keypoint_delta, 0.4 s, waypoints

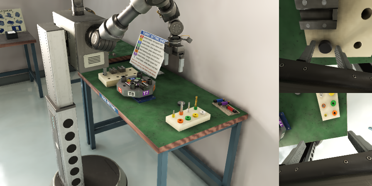R 177 536 1390, 0 100 0, 54 0 -84, 110. L -268 828 2007, 0 100 0, 22 0 -97, 51. Base. Camera 889, 0 45 89, 100 0 0

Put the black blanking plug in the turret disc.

L499500500489500548512500450 B500500500
